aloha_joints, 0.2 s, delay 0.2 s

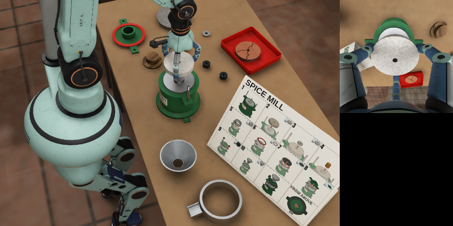R joints 0 -3 134 1 41 -60, 298 5 216, 0 2 -100, 50 86 1, 96, tips 0 -60 147, 47 26 147, -48 27 147. Torso joints 269. Base. Camera -63 -894 1275, 20 54 -82, 94 -34 0
[-0.005, -0.056, 2.341, 0.022, 0.714, -1.054, 0.68, 0.000, -0.060, 0.147, 0.047, 0.026, 0.147, -0.048, 0.027, 0.147, 0.269, 0.000, 0.000, 0.000]

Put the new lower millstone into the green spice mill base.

[-0.001, -0.026, 2.356, 0.008, 0.668, -1.047, 0.58, 0.000, -0.039, 0.146, 0.019, 0.011, 0.142, -0.020, 0.011, 0.142, 0.269, 0.000, 0.000, 0.000]
